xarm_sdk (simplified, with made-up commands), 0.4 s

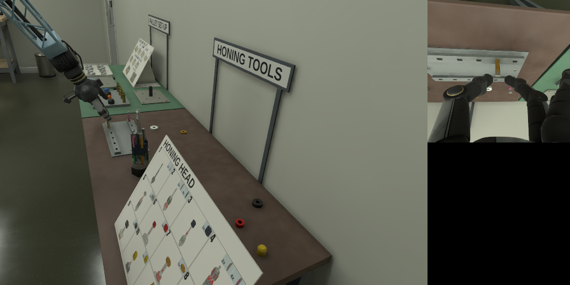R 786 124 90, 40 -22 -89, 57 82 6, 24, tips 0 -25 176, 30 125 157, 0 23 178, -30 125 157. Camera 15 -759 580, 80 36 -48, 45 -89 9
arm.set_servo_cartesian([785.9, 124.4, 89.5, 176.3, 27.2, 143.3])
arm.set_gripper_position(134)
arm.move_thumb(0.0, -24.5, 175.7)
arm.move_index(30.3, 125.0, 156.6)
arm.move_middle(0.0, 22.8, 178.4)
arm.move_ring(-30.3, 125.1, 156.6)

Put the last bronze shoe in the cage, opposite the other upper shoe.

arm.set_servo_cartesian([784.2, 122.5, 73.4, 176.3, 27.2, 143.3])
arm.set_gripper_position(65)
arm.move_thumb(0.0, -19.5, 175.7)
arm.move_index(30.3, 124.9, 156.7)
arm.move_middle(0.0, 14.5, 177.4)
arm.move_ring(-30.3, 125.0, 156.7)
